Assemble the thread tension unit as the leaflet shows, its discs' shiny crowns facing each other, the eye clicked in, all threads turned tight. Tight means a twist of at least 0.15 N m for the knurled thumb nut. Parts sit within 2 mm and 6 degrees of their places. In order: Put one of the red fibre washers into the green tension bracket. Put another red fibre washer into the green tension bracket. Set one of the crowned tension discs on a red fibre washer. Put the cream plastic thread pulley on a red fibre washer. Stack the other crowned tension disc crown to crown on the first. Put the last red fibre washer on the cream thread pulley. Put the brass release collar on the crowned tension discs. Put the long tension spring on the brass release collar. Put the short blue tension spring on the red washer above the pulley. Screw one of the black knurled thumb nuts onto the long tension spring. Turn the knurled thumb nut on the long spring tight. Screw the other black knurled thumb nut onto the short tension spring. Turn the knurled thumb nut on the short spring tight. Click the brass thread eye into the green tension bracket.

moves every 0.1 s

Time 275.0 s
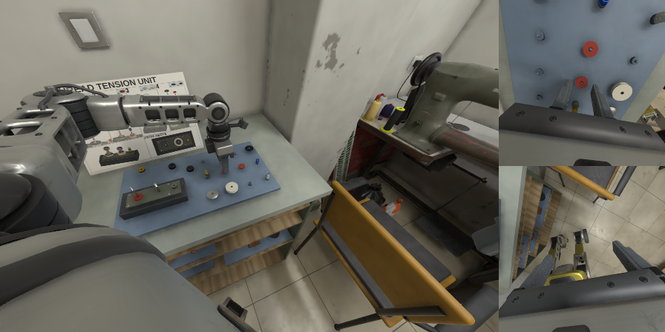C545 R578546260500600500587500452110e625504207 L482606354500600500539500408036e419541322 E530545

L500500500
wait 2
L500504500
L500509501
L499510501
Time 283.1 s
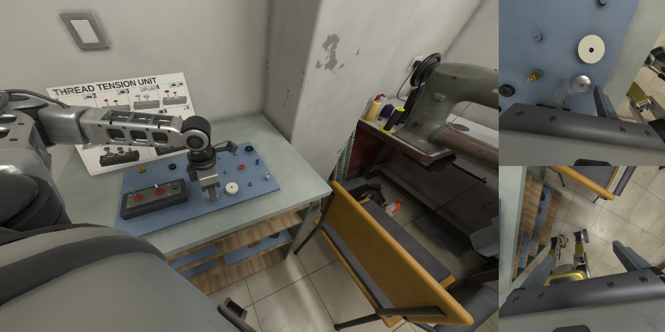C545 R578547260500600500587500452110e625504207 L476610328500600500538500408047e407540312 E530545

L500508500
L500503500
hold
hold
L500500500500500500476
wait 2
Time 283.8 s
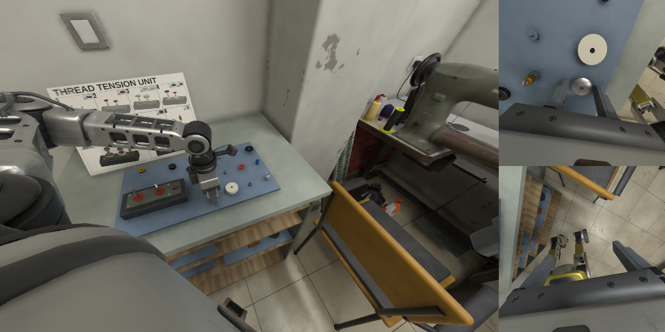C545 R578547260500600500587500452110e625504207 L476612328500600500538500408047e407540313 E530545

hold
hold
hold
hold
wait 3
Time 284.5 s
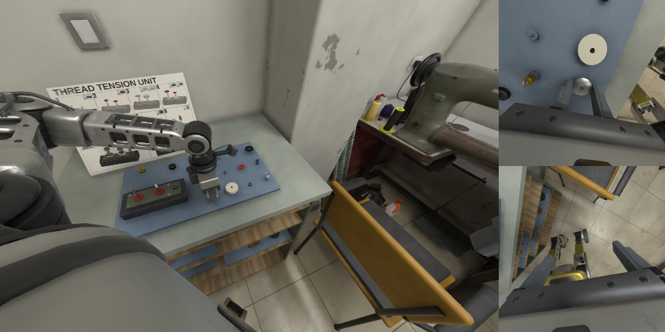C545 R578547260500600500587500452110e625504207 L476612328500600500538500408035e407540313 E530545

L500493500
L499486500
L494481499
L487479498
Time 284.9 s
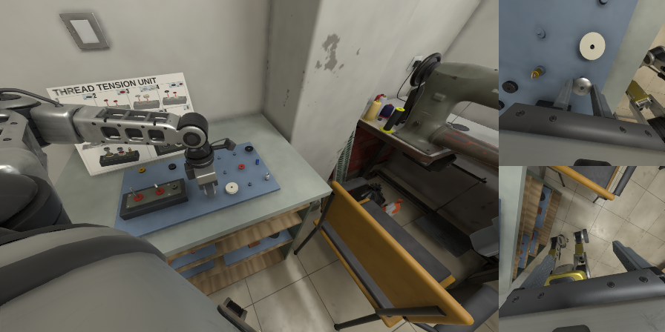C545 R578547260500600500587500452110e625504207 L474606328500600500538500408035e405539311 E530545

L476477497
L465477496
L457479494
L453480493e471489452
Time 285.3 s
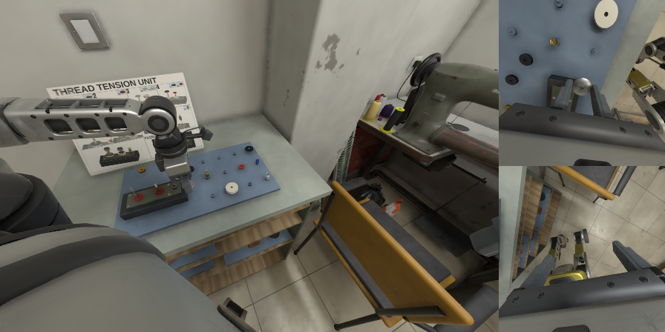C545 R578547260500600500587500452110e625504207 L458596326500600500538500408035e395533298 E530545

L452483493e475491448
L452486493e480493448
L451489494
L453492494
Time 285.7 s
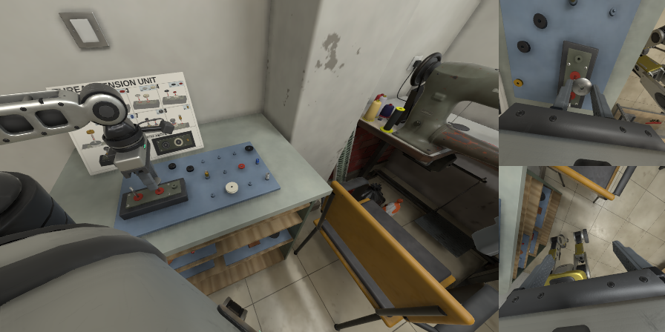C545 R578546260500600500587500452110e625504207 L437590322500600500538500408035e386529275 E530545

L459495494
L467497495
L477501497
L486503498
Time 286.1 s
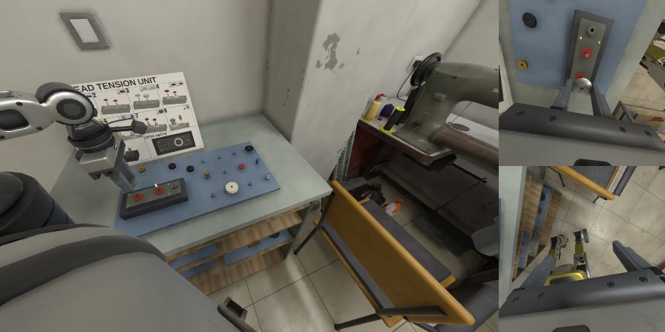C545 R578546260500600500587500452110e625504207 L424589320500600500538500408035e385526261 E530545

L493503500
L498501500
hold
hold
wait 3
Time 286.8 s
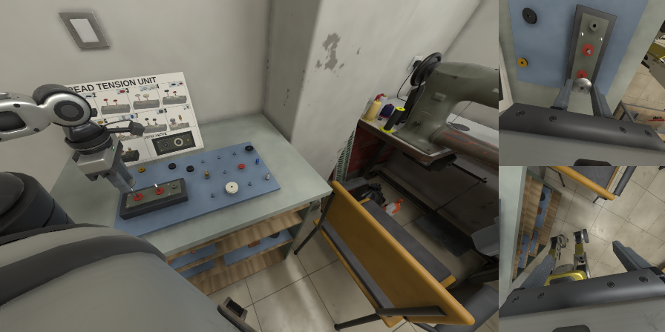C545 R578546260500600500587500452110e625504207 L423590320500600500538500408035e385526260 E530545

L500504500e500505501
L500508500e500503501
L500509500e499501499
L500510500
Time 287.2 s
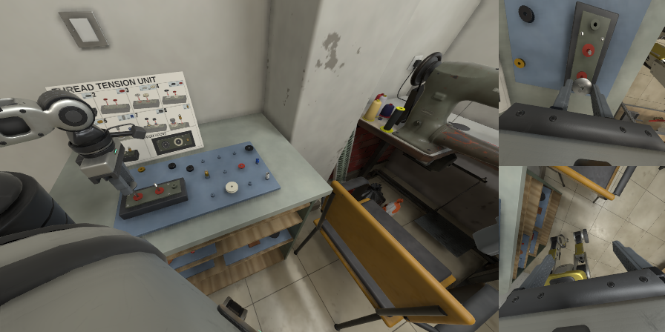C545 R578546260500600500587500452110e625504207 L423593320500600500538500408035e385527260 E530545

L500515500
L500521500
L500522500
L500520500
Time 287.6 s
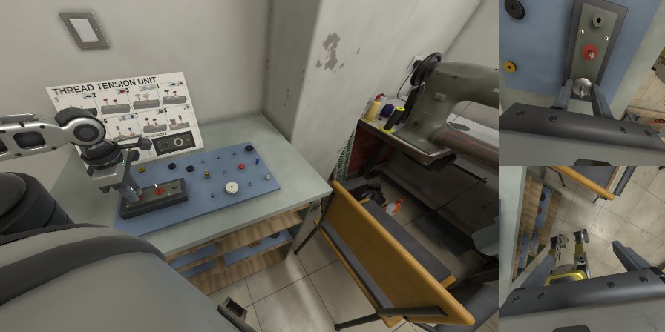C545 R578546260500600500587500452110e625504207 L423601320500600500538500408035e385527262 E530545

L500513500
L500505500500500500510
L500501500500500500509
L500500500
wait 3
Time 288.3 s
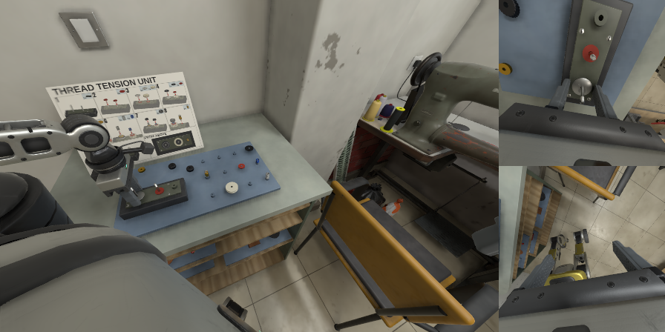C545 R578546260500600500587500452110e625504207 L423604320500600500538500408044e385527263 E530545

L500487500
L500475500e499501491
L500469500e499502490
L501469500500500500507e500501494
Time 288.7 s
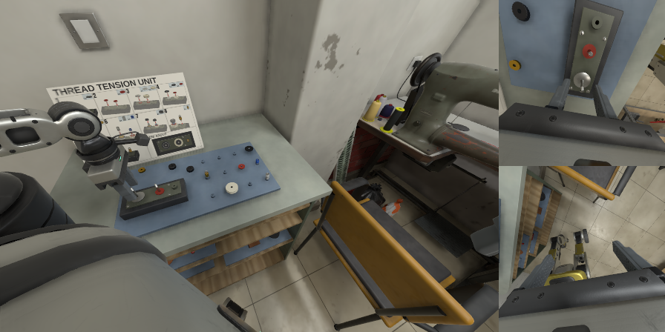C545 R578546260500600500587500451110e625504207 L423595320500600500538500408044e385527261 E530545

L506476501e500501501
L514485503e500501510
L526494505e502503525
L538500508e503504536
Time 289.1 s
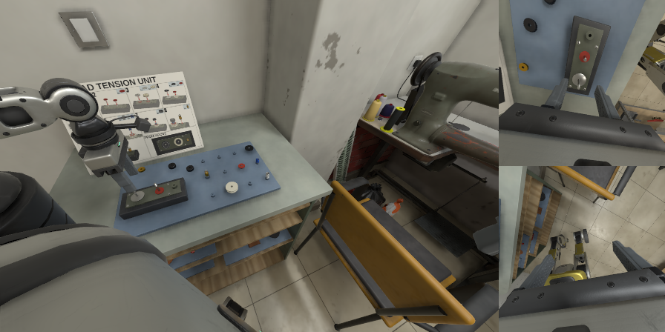C545 R578546260500600500587500452110e625504207 L432588322500600500538500408051e385528270 E530545

L547505509e507505547
L551508510e513507554
L552511510e518509556
L552514510
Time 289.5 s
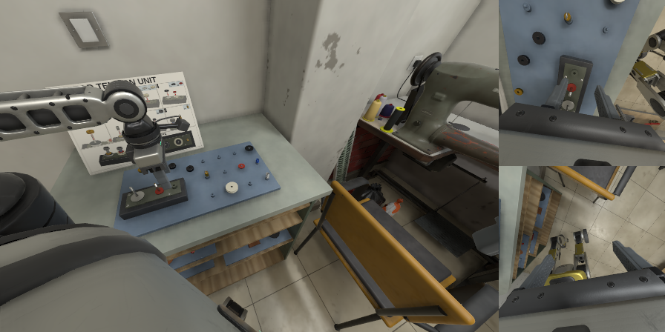C545 R578546260500600500587500452110e625504207 L451591326500600500538500408051e390530288 E530545

L551515510
L551515510
L552516510
L551516510e542513542
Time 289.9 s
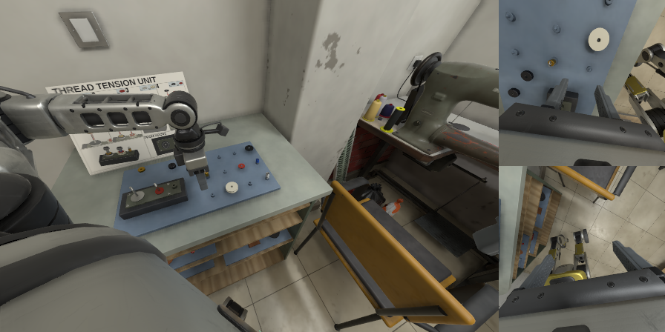C545 R578546260500600500587500452110e625504207 L473597330500600499538500408051e404537310 E530545

L544515508e539509533
L536512507501500500500
L525511505
L515509503
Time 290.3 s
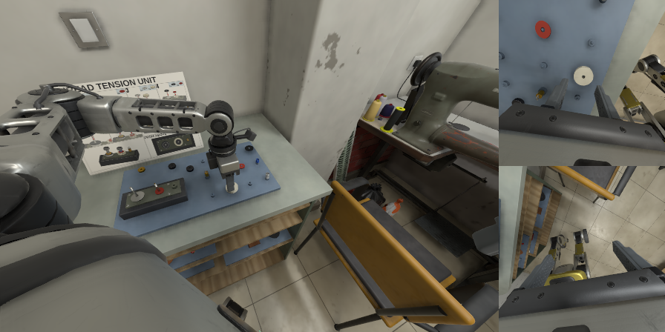C545 R578546260500600500587500452110e625504207 L489603334499600500539500408051e419541322 E530545

L506505501
hold
L500500500
hold
hold
